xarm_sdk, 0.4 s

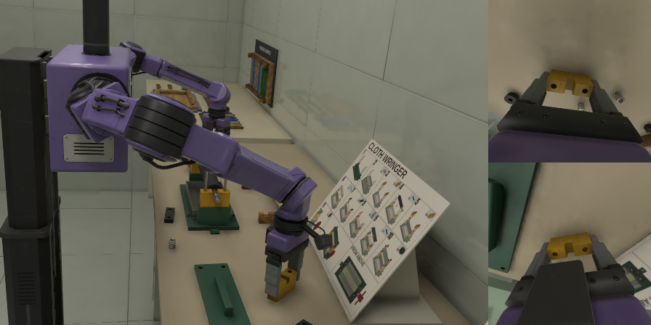R 454 -386 29, 0 0 -100, 73 68 0, 76. L 437 533 30, 0 0 -100, 74 -67 0, 75. Base. Camera 146 -1285 605, 21 92 -32, 98 -19 8
right.set_servo_cartesian([454.2, -385.8, 29.3, 179.9, -0.1, 132.8])
right.set_gripper_position(684)
left.set_servo_cartesian([436.6, 532.8, 30.2, -179.9, 0.0, 48.1])
left.set_gripper_position(682)
base.move(0.0, 0.0, 0.0)

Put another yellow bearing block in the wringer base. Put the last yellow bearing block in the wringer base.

right.set_servo_cartesian([454.2, -385.7, 41.2, 179.9, -0.1, 132.8])
right.set_gripper_position(594)
left.set_servo_cartesian([436.2, 531.9, 43.0, -179.9, 0.0, 48.1])
left.set_gripper_position(591)
base.move(-0.2, 0.0, 0.0)
